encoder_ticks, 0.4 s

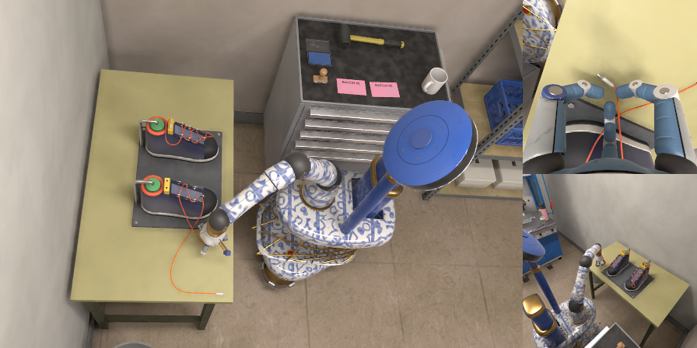R joints -26 33 11 80 -10 65 31, 516 284 31, 7 -2 -100, 99 15 6, 19, tips 0 -18 133, 15 9 133, -16 9 133. Torso joints 350. Base. Camera 627 930 1962, -14 -44 -89, -99 -2 17
1755,2426,2177,2958,1934,2789,2396,19,0,-18,133,15,9,133,-16,9,133,350,0,0,2048

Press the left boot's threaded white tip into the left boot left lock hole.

1725,2421,2131,2963,1956,2775,2586,19,0,-17,133,16,8,133,-15,9,133,350,0,0,2048
